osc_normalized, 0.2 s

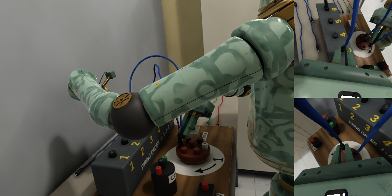R 341 76 927, 28 65 -71, 92 -40 0, 13. L 519 116 992, -25 -66 -71, -94 35 0, 13. Base. Camera 79 715 1266, 50 -82 -29, -87 -48 -14

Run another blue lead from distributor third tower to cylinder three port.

[0.002, 0.001, -0.003, 0.000, 0.000, 0.000, 1.00, 0.003, 0.000, 0.002, 0.000, 0.000, 0.000, 1.00, 0.000, 0.000, 0.000]
